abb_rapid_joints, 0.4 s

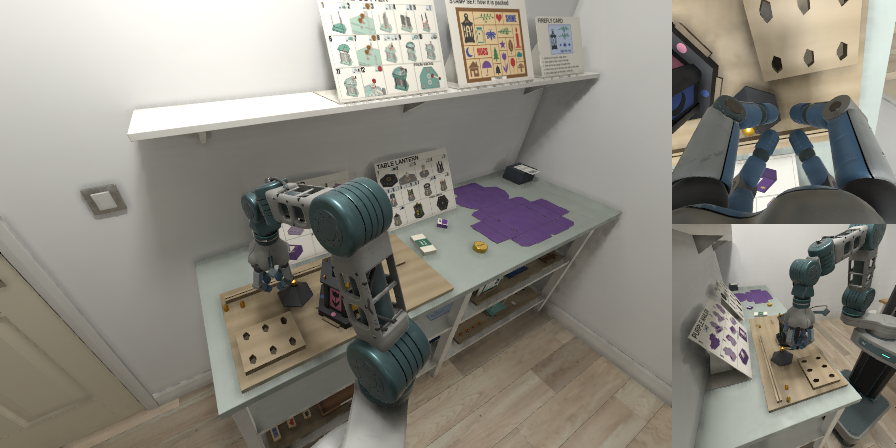R joints 55 -59 15 102 -1 60 -17, 541 -105 160, 4 1 -100, 93 38 4, 25, tips 0 -22 157, 22 0 157, 0 22 157, -22 0 157. Torso joints 584. Base. Camera 8 107 752, 63 -52 -58, -64 -77 0
MoveAbsJ [54.6,-58.8,15.2,102.0,-0.8,60.4,-17.3], vmax, fine, tool0;
g_MoveTo 25.0;
Set_thumb [0.0,-22.0,157.4];
Set_index [22.1,0.0,157.1];
Set_middle [0.0,22.0,157.4];
Set_ring [-21.8,0.0,157.4];
Set_torso [584.1];
Set_base [0.0,0.0,0.0];

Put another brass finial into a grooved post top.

MoveAbsJ [46.4,-56.2,27.1,94.4,0.1,53.2,-19.8], vmax, fine, tool0;
Set_thumb [0.0,-22.5,157.4];
Set_index [23.1,0.0,157.2];
Set_middle [0.0,22.9,157.5];
Set_ring [-21.6,0.0,157.3];
